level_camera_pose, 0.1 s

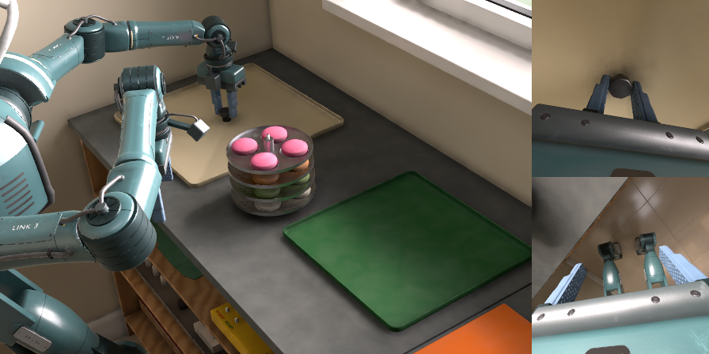R -250 830 1215, 0 100 0, -1 0 -100, 110. L -189 1034 1854, 0 100 -1, 85 -1 -53, 32. Base. Camera 1824, -5 55 83, 100 9 0
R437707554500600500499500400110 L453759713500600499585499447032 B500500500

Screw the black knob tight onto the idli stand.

L453758713500600499585499447000
